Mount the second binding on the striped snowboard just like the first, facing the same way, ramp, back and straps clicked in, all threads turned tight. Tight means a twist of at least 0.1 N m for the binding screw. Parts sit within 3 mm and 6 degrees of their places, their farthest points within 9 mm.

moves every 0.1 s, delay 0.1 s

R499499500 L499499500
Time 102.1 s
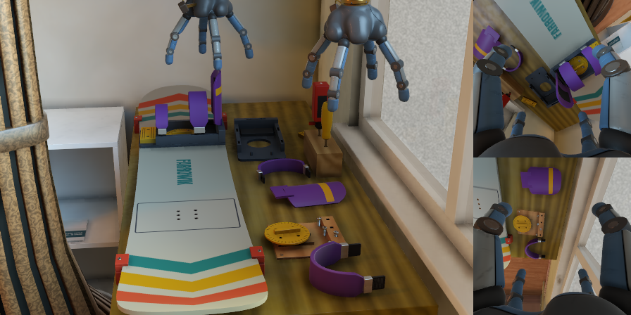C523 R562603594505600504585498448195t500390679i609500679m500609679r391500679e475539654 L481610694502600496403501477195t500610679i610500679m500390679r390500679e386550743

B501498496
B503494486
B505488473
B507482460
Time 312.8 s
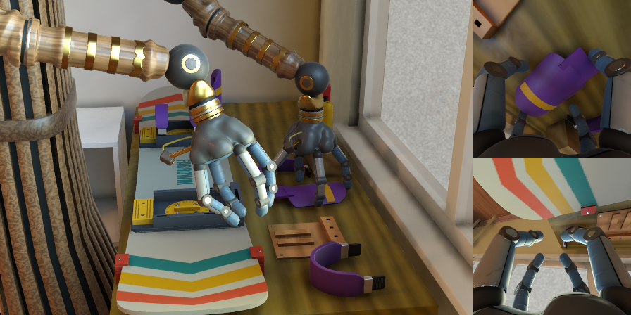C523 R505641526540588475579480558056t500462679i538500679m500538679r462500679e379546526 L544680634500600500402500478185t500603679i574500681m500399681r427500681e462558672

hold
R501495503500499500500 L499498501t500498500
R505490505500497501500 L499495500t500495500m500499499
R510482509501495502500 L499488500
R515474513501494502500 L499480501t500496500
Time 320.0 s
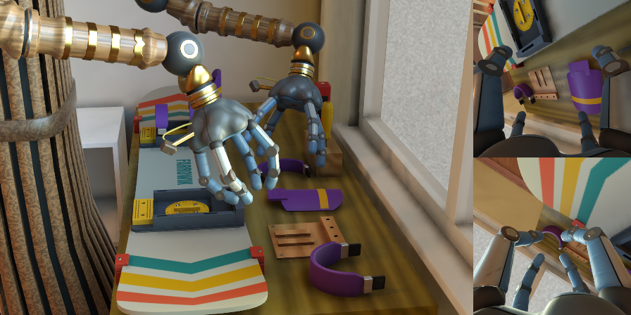C523 R505638530542588478528511595056t500462679i538500679m500538679r462500679e382542517 L529651622479586453443529577195t500609679i609500679m500391679r391500679e446565683

R498507485499504501500 L506509503511485504500
R498503493 L505510503510486503500
R499500498 L505510503510486502500
L505509503510485502500
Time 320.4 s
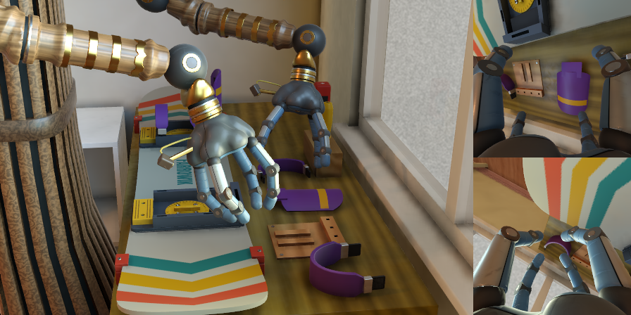C523 R505640526540588476531512594056t500462679i538500679m500538679r462500679e382542517 L532656623485592464426513565195t500609679i609500679m500391679r391500679e448564682

L505509502510485502500
L505509502510485502500
L505509503510485501500
L505510503509485500500
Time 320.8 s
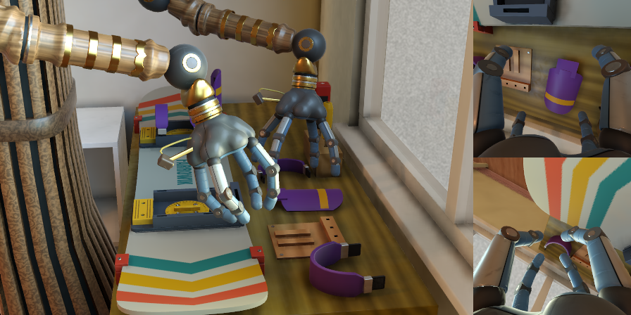C523 R505641526540588476531512594056t500462679i538500679m500538679r462500679e382542517 L535661624490596475412502547195t500609679i609500679m500391679r391500679e450564679

L505510502509485500500
L506509503509484500500
L506509503509484499500
R499499501 L505510502509484498500
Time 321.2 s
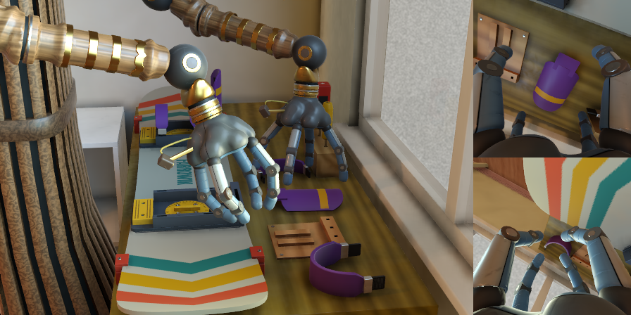C523 R505640526540588476531512594056t500462679i538500679m500538679r462500679e382542517 L538665625494599485404498527195t500609679i609500679m500391679r391500679e452562676

L504509502508485498500
L504507502507486498500
L503506503506488498500
L502505502505492499500
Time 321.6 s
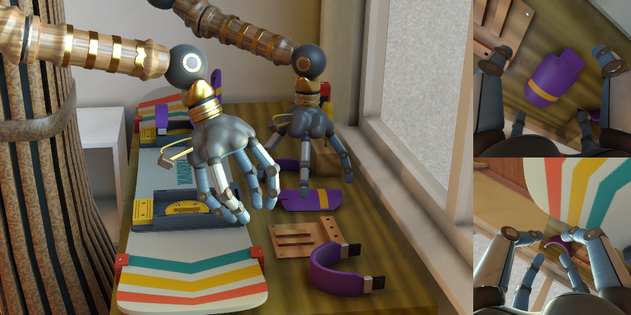C523 R505640526540588476531512594056t500462679i538500679m500538679r462500679e382542517 L540670626499600498400499502195t500609679i609500679m500391679r391500679e455561673

L502503501503495499500
hold
hold
L498499501500500500500
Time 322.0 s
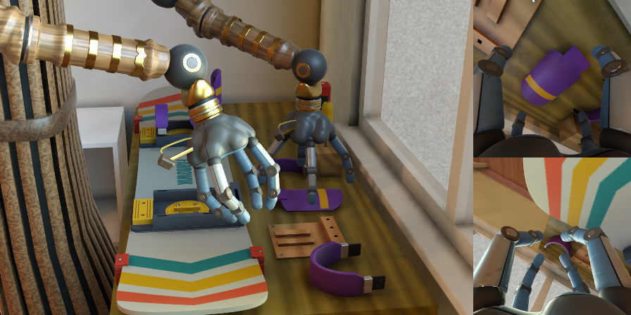C523 R505640526540588476531512594056t500462679i538500679m500538679r462500679e382542517 L541671626500600500400500497195t500609679i609500679m500391679r391500679e456560672

hold
L499500501
L499504501
L499508501
L499511501
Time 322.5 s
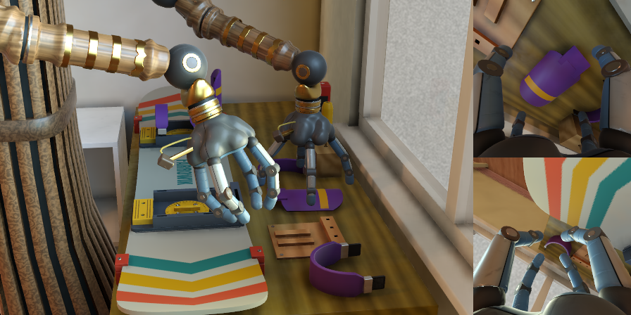C523 R505640526540588476531512594056t500462679i538500679m500538679r462500679e382542517 L541673627500600500400500497195t500609679i609500679m500391679r391500679e457560671

L499514501
L499514500
L499513500
L499510501
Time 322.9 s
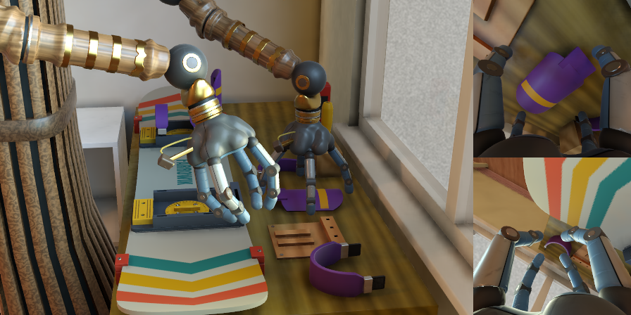C523 R505640526540588476531512594056t500462679i538500679m500538679r462500679e382542517 L541680627500600501400500497195t500609679i609500679m500391679r391500679e461557669

L499506501
L499503501
hold
hold
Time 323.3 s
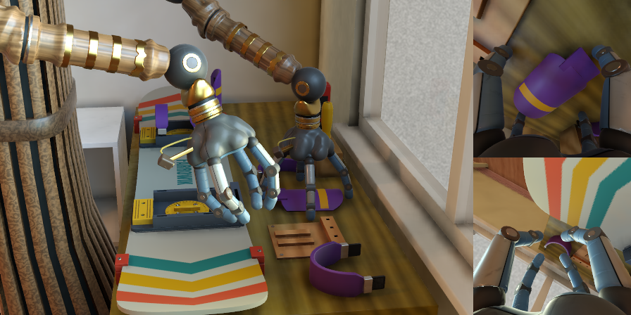C523 R505640526540588476531512594056t500462679i538500679m500538679r462500679e382542517 L541682627500600500400500497195t500608679i608500679m500392679r392500679e463557668

Lt500497500i498500500m500503500r502500500
Lt500496501i496500502m500505502r505500502
Lt500488503i483500505m500518505r517500505
Lt500499500i499500500m500501500r501500500
Lt500493501i488500502m500512502r512500502
Lt500485503i480500503m500522503r520500503
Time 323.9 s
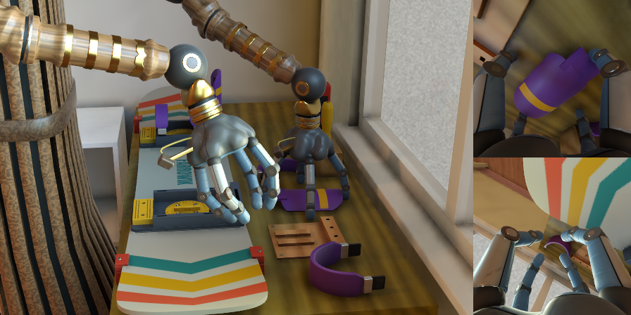C523 R505640526540588476531512594056t500462679i538500679m500538679r462500679e382542517 L541682627500600500400500497184t500603680i600500682m500399681r400500682e463557668

Lt500479503i470500503m500532503r531500503
Lt500478503i474500502m500533503r526500502
Li484500500m500533503r516500500
Lt500481503i497500500m500529503r503500500
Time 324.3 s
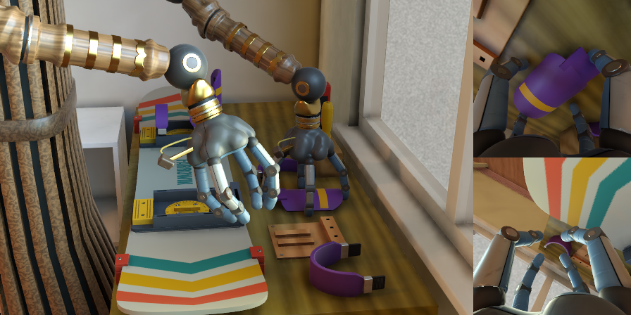C523 R505640526540588476531512594056t500462679i538500679m500538679r462500679e382542517 L541682627500600500400500497178t500600681i570500685m500402681r430500685e463557668

Lt500485503i507500500m500524503r493500500
Lt500490503i517500500m500515503r483500500
Lt500492501i525500494m500493498r474500494
Lt500486499i517500495m500499499r484500495
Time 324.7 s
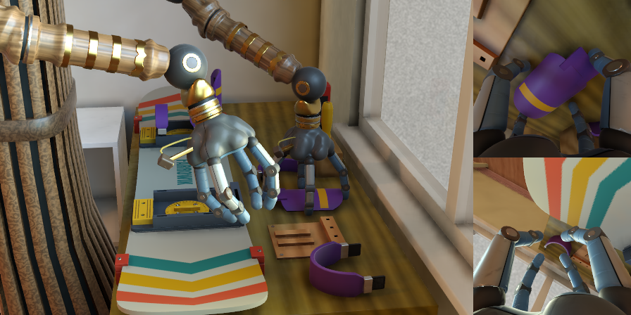C523 R505640526540588476531512594056t500462679i538500679m500538679r462500679e382542517 L541681627500600500400500497182t500601680i583500684m500400681r417500684e463557668

Lt500480499i498500497m500513502r503500497
Lt500479500i480500500m500534505r521500500
Lt500484501i483500501m500533505r517500501
Lt500487501i495500500m500523504r506500500
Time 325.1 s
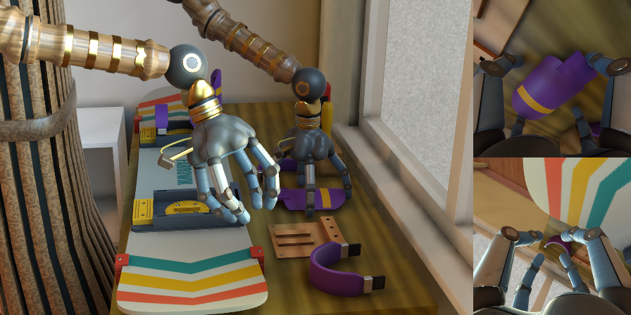C523 R505640526540588476531512594056t500462679i538500679m500538679r462500679e382542517 L541682627500600500400500497178t500594679i577500682m500396679r424500681e463557668

Lt500489501i508500500m500515504r493500500
Lt500490501i513500499m500510503r487500499
Lt500492501i513500499m500508502r487500499
Lt500494501i511500499m500507502r489500499
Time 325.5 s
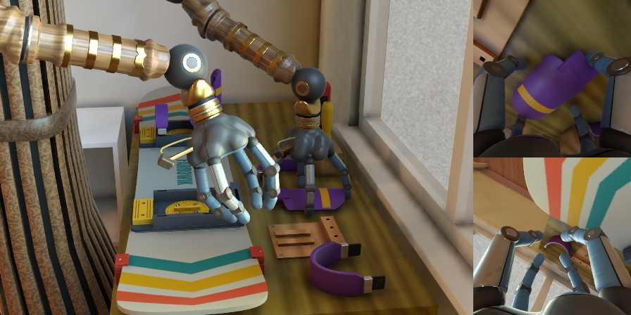C523 R505640526540588476531512594056t500462679i538500679m500538679r462500679e382542517 L541682627500600500400500497180t500595678i583500681m500395679r419500681e463557668

Li508500499m500506502r492500499
Lt500496501i507500499m500505501r493500499
L499497501t500493501i499500500m500511503r501500500
L499494501t500488501i489500501m500522504r511500501
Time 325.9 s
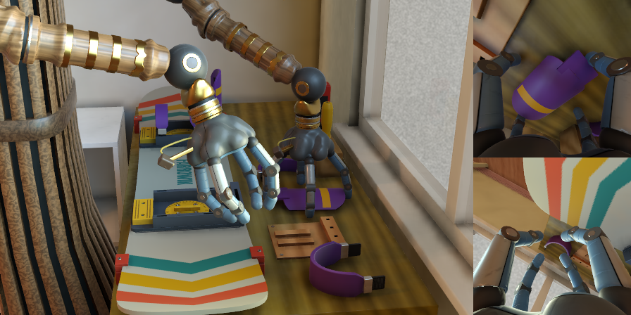C523 R505640526540588476531512594056t500462679i538500679m500538679r462500679e382542517 L541682627500600500400500497181t500595679i593500680m500395679r408500680e462557668

L498488501t500480501i475500501m500537505r525500501
L498482500t500472501i465500500m500550504r535500499
L499482500t500473501i476500499m500541504r524500499
L499485501t500479502i498500501m500530505r502500501
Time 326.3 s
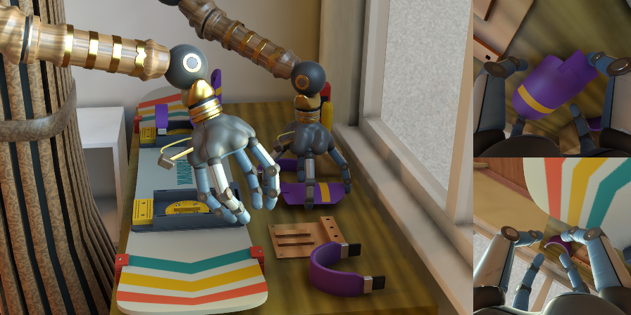C523 R505640526540588476531512594056t500462679i538500679m500538679r462500679e382542517 L541676626500600500400500497177t500595678i564500681m500398679r437500681e458559671

L499491501t500485501i516500501m500521504r484500501
Lt500488502i522500501m500515504r478500501
Lt500490501i519500499m500511503r480500499
Lt500492501i515500498m500509502r485500499
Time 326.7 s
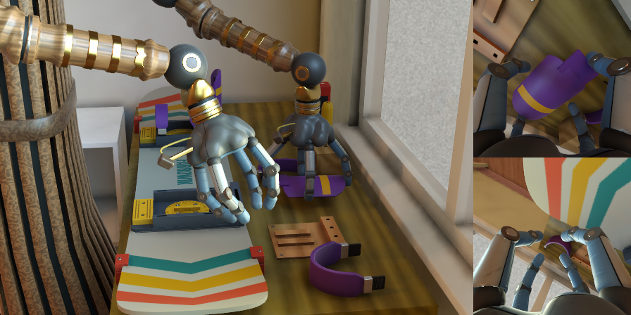C523 R505640526540588476531512594056t500462679i538500679m500538679r462500679e382542517 L541673627500600500400500497180t500595678i580500682m500396679r421500682e457560671

R499498502 L499498501t500494501i512500498m500506502r488500499
R499495507501498501500 L499494501t500495501i509500499m500505502r491500499
R499491513502496502500 L499490500499501500500i507500499r494500499
R499486521504494502500 L498487500497504500500t500494501i501500500m500509503r499500500
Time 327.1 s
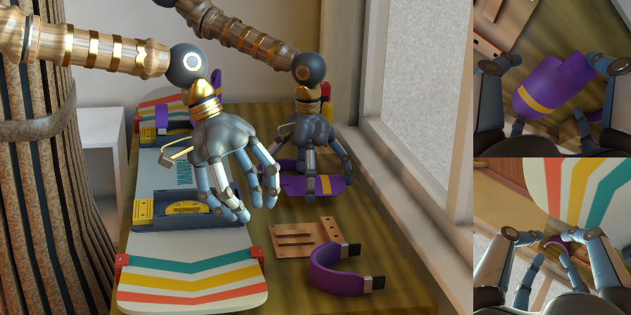C523 R505639528540589478529511595056t500462679i538500679m500538679r462500679e382542516 L541671627500600500400500498181t500595678i592500680m500394679r409500681e456560672

R499481530506491503500 L497485500496507501500t500490501i490500501m500521504r510500501
R499476539507488504500 L496484499495510501500t500482501i476500501m500537505r524500501
R499473544508487505500 L494485499494512501500t500471501i463500500m500551504r536500499
R500471545509486505500e521493480 L493488499493514501500m500548503
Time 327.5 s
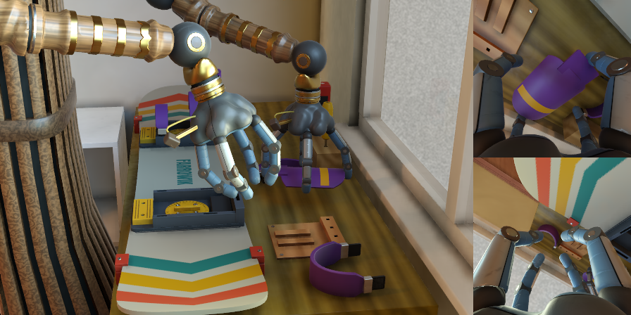C523 R505631543538592492514503599056t500462679i538500679m500538679r462500679e386539509 L540665626498600494401499510178t500595678i577500681m500398679r424500681e452562675

R500471546509486504500e523494481 L494489498492515501500t500476501i492500500m500534504r508500500
R500471546510486503500e523497485 L493491498491515501500t500481501i513500501m500523504r487500501
R500471545510486503500 L493491499491515501500t500485502i521500501m500517504r479500501
R499471546510485502500 L493490499491516500500t500489502i522500500m500513503r479500500
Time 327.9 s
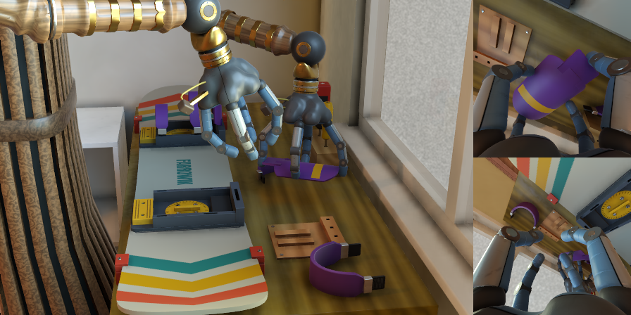C523 R506618563533594512494489599056t500462679i538500679m500538679r462500679e396537502 L537661625493598482406500533179t500595678i567500682m500397679r434500681e449564678

R499472546510485502500 L493490499491516500500t500492502i517500499m500510503r483500499
R500473546510486501500 L492492499491515499500t500493501i513500498m500508502r487500499
R500475545510487501500 L493491498490514499500t500494501i509500498m500506502r490500499
R501481541509489501500 L493491499490515498500i507500499m500505502r493500499
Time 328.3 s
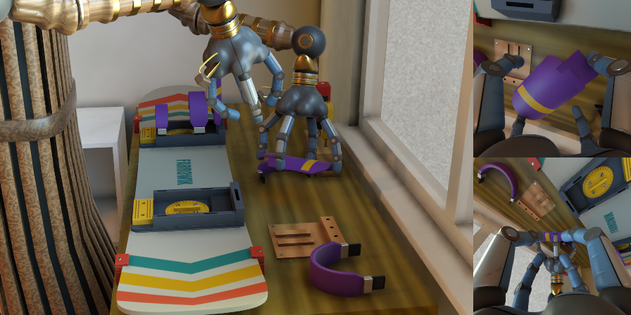C523 R507604587525590535471473592056t500462679i538500679m500538679r462500679e406539500 L533656623487594469418507556180t500595678i589500681m500395679r411500681e448564681

R501489535508491500500 L494490499490515498500i504500499m500507502r497500499
R501497528506493500500 L492491499490514498500t500492501i496500501m500515504r505500500
R502503520504496500500 L492491499490514497500t500485501i483500501m500530505r517500501
R501506512 L493491499490514496500t500476501i469500501m500545504r531500500
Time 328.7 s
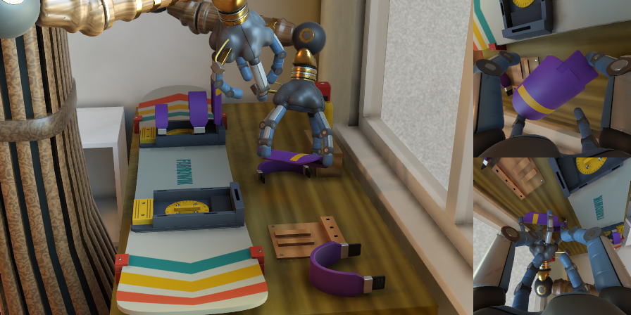C523 R509602598521587544461466586056t500462679i538500679m500538679r462500679e413543503 L531653622483590460431518570179t500595678i590500681m500396679r412500680e446565683

R500507507 L493491498490514496500t500471501i467500499m500550503r532500499
L492491498489513496500t500474501i484500500m500538504r516500500
L493491498489513495500t500481502i506500501m500526505r494500501
L493491499489513495500t500485501i519500501m500518504r481500501
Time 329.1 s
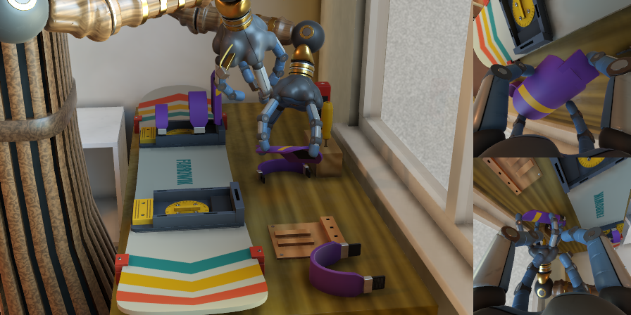C523 R510604601521587546461465585056t500462679i538500679m500538679r462500679e414544504 L528649621479584450449534579177t500595678i560500681m500398679r441500681e445566685

R499500501 L493491499489513495500t500488501i522500500m500513503r478500500
L493491499489512494500t500491501i518500499m500510503r482500499
L493491498489512493500t500493502i514500499m500509503r486500499
L492491498488512493500t500494501i510500498m500507502r490500499
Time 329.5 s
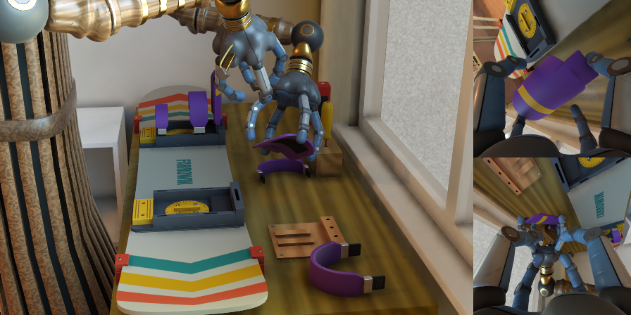C523 R510605601521587546461465585056t500462679i538500679m500538679r462500679e414544504 L525645620475576441468552580180t500595678i584500682m500395679r417500681e444566686

L492491498488511493500t500495501i508500499m500506502r493500499
L493491499488511493500i505500499m500505501r495500499
L493491499488511493500t500492501i498500500m500513503r502500500
L493491498488510492500t500487501i486500501m500525504r513500501
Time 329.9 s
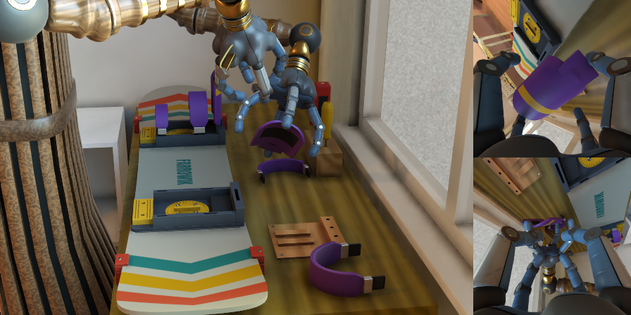C523 R510605601521587546461465585056t500462679i538500679m500538679r462500679e414544504 L522641618471567432488568572180t500595678i593500680m500395679r409500680e444566687

L492492498488510492500t500478501i472500501m500540505r528500501
L492492498488509492500t500471501i466500500m501549504r534500499
L493491498488509491500t500473502i480500500m501538505r520500500
L494492499489508492500t500480502i502500501m500527505r498500501
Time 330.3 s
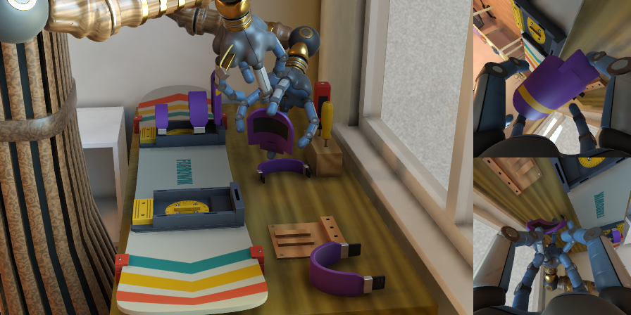C523 R510605601521587546461465585056t500462679i538500679m500538679r462500679e414544504 L519637617468557425508581558177t500596678i563500681m500399680r439500680e443566688

L495493500491506494500t500484502i517500501m499519504r483500501
L496495500493504495500t500488501i522500500m499514503r479500500
L496497500495503497500t500490501i519500498m500510502r481500499
L497498500t500492501i515500498m501508502r485500499
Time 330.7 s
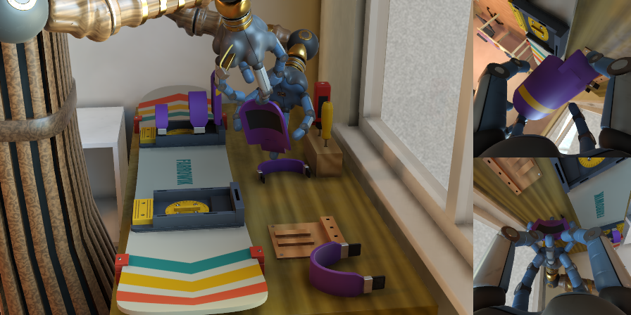C523 R510605601521587546461465585056t500462679i538500679m500538679r462500679e414544504 L517634616465550420520587545180t500596678i581500682m500396679r420500681e443566688

Lt500493501i511500498m501507502r489500499
Lt500494501i508500499m500506502r492500499
Lt500495501i506500499m500505502r495500499
Lt500494501i501500500m499509503r499500500
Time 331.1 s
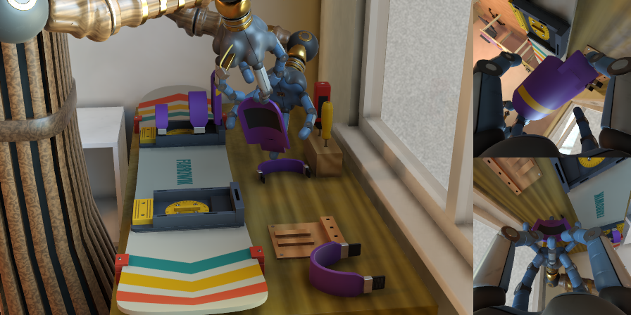C523 R510605601521587546461465585056t500462679i538500679m500538679r462500679e414544504 L517634616465549420520587545181t500595678i593500680m501395679r409500680e444566688

R500503503499499499500 Lt500489502i491500502m500519505r509500501
R501507506499498499500 Lt500482502i477500502m500535505r522500501
R501511508 Lt500471501i464500500m500549503r535500499
R502514509500499499500 Lt500469501i470500499r530500499
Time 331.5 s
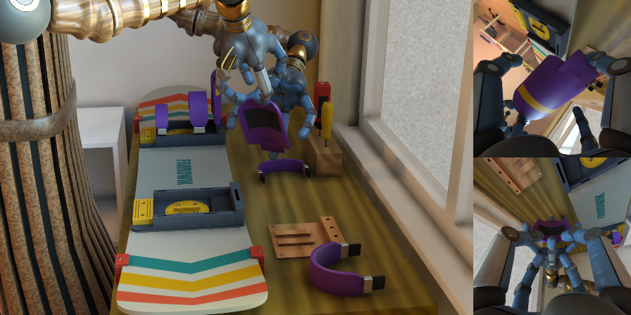C523 R511608603520587545459465585056t500462679i538500679m500538679r462500679e416545505 L517634616465549420520587545177t500596678i572500682m500399680r429500681e444566688

R502514509 Lt500473501i489500500m500536504r511500500
R501513508 Lt500480501i512500501m500524504r489500501
R500510506 Lt500484502i520500501m500517504r480500501
R500506505 Lt500488502i522500500m500513503r478500500
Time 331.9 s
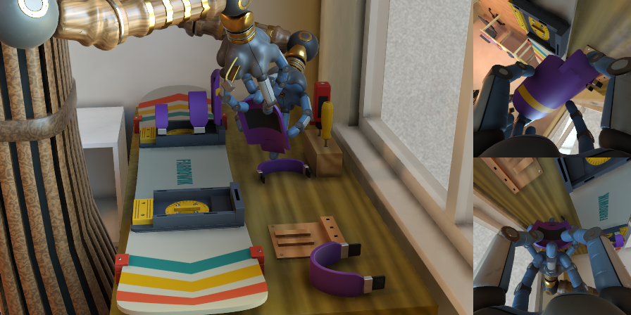C523 R512613606521587545459466584056t500462679i538500679m500538679r462500679e417548508 L517634616465549420520587545179t500596678i566500682m500397679r435500681e444566688

R500503503 Lt500491501i518500498m500510502r482500499
Lt500492501i513500498m500508502r487500498
Lt500494501i510500498m500506502r490500499
Rt500503500i498500500m500497500r503500500 Li507500499m500506502r493500499
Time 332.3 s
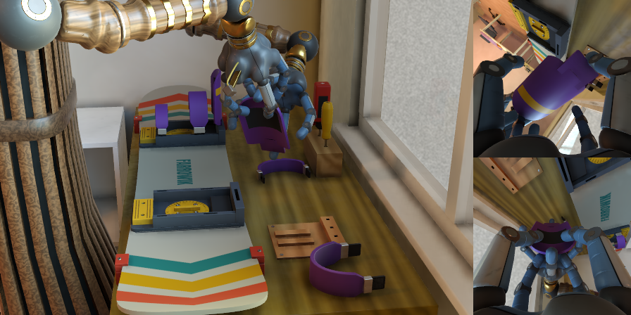C523 R512615606521587545459466584056t500462679i538500679m500538679r462500679e417548508 L517634616465549420520587545180t500595678i588500681m500395679r414500680e444566688

Rt500505500i496500500m500495500r505500500 Lt500496501i506500499m500505501r495500499
Rt500505500i496500500m500495500r505500500 Lt500493501i499500500m500511503r501500500
Rt500505500i496500500m500495500r505500500 Lt500488502i489500502m500522505r511500502
Rt500505500i496500500m500495500r505500500 Lt500480502i474500502m500537506r525500502
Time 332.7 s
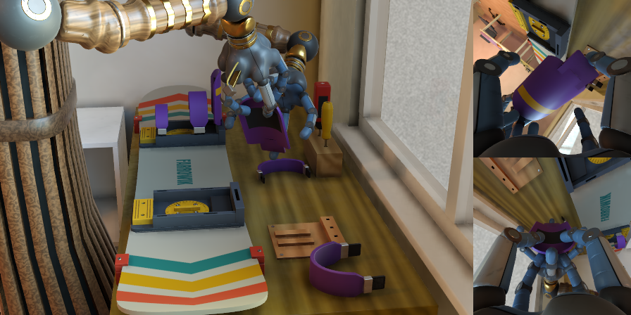C523 R512615606521587545459466584046t500467679i535500679m500533679r467500679e417548508 L517634616465549420520587545180t500595678i592500680m500396679r409500680e444566688

Rt500505500i496500500m500495500r505500500 Lt500470501i465500500m500549503r535500499
Rt500505500i496500500m500494500r505500500 Li472500499m500547503r528500498
Rt500505500i496500500m500494500r505500500 Lt500474501i492500500m500535504r508500499
Rt500505500i495500500m500494500r505500500 Lt500480501i513500501m500523504r487500501
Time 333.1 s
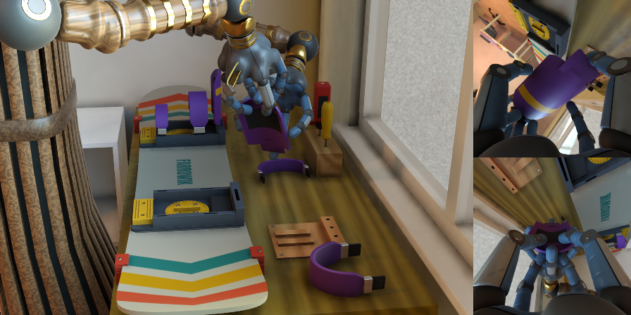C523 R512615606521587545459466584034t500474679i530500679m500527679r473500679e417548508 L517634616465549420520587545177t500596678i559500681m501399680r442500680e444566688

Rt500505500i495500500m500494500r505500500 Lt500484501i520500500m500516503r480500501
Rt500505500i495500500m500494500r506500500 Lt500488502i522500500m500512503r478501501
Rt500505500i495500500m500494500r506500500 Lt500491502i518500499m500510503r483501500
Rt500505500i495500500m500494500r506500500 Lt500493502i513500499m500508503r487500499
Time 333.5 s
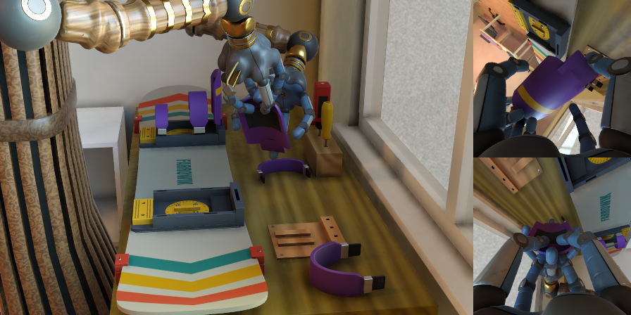C523 R512615606521587545459466584021t500480679i525500679m500520680r479500679e417548508 L517634616465549420520587545180t500595678i581500682m501395679r421500682e444566688

Rt500506500i495500500m500493499r506500499 Lt500494501i509500498m500507502r491500498
Rt500506500i495500500m500493499r506500499 Lt500495501i507500499m500506502r493500499
Rt500501499i495500500m500498499r501500499 Lt500494500i503500499m500509502r497500499
Ri494500500 Lt500490501i494500501m499517504r506500501
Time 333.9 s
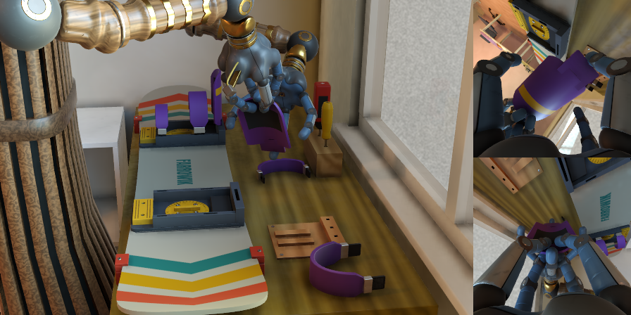C523 R512615606521587545459466584011t500485680i520500679m500516680r483500680e417548508 L517634616465549420520587545181t500595679i592500680m501395679r409500680e444566688

Rt500504498i497500498m500494497r505499498 Lt500484501i481500501m499531505r519500501
Rt500508497i495500496m501489495r510500496 Lt500475501i468500500m500546504r532500500
Rt500511496i491500494m501485493r514500493 Lt500472501i470500499m500549503r530500498
Rt500510495i490501494m501485492r515500492 Lt500476501i487500500m500537504r513500499
